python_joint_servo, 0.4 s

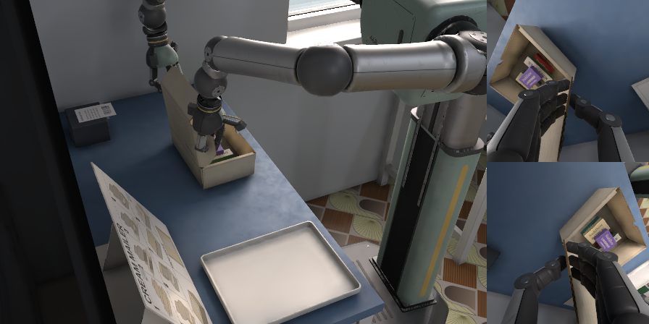R joints 101 40 -117 62 -74 32 -35, 619 -347 967, -8 26 -96, -84 51 20, 0, tips 0 -8 143, 23 5 145, 0 6 146, -23 8 146. L joints 99 8 -109 79 -59 16 36, 574 -66 967, 1 -26 -96, 63 75 -20, 0, tips 0 8 143, 23 -5 145, 0 -6 146, -23 -7 147. Torso joints 775. Base. Camera 828 1048 1820, -24 -74 -62, -96 29 1
right.servo_j([1.757, 0.705, -2.050, 1.083, -1.285, 0.558, -0.610])
right.gripper.move(0.000)
right.move_thumb(0.000, -0.008, 0.143)
right.move_index(0.023, 0.005, 0.145)
right.move_middle(0.000, 0.006, 0.146)
right.move_ring(-0.023, 0.008, 0.146)
left.servo_j([1.733, 0.134, -1.904, 1.381, -1.026, 0.282, 0.636])
left.gripper.move(0.000)
left.move_thumb(0.000, 0.008, 0.143)
left.move_index(0.023, -0.005, 0.145)
left.move_middle(0.000, -0.006, 0.146)
left.move_ring(-0.023, -0.007, 0.147)
torso.move(0.775)
base.move(0.000, 0.000, 0.000)

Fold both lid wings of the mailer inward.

right.servo_j([1.695, 0.829, -1.914, 1.201, -1.247, 0.531, -0.077])
right.move_thumb(0.000, 0.018, 0.127)
right.move_index(0.023, -0.008, 0.139)
right.move_middle(0.000, -0.008, 0.139)
right.move_ring(-0.023, -0.010, 0.138)
left.servo_j([1.629, 0.224, -1.766, 1.502, -1.006, 0.085, 1.142])
left.gripper.move(0.001)
left.move_thumb(0.000, -0.018, 0.127)
left.move_index(0.023, 0.008, 0.139)
left.move_middle(0.000, 0.009, 0.139)
left.move_ring(-0.023, 0.011, 0.138)
torso.move(0.777)
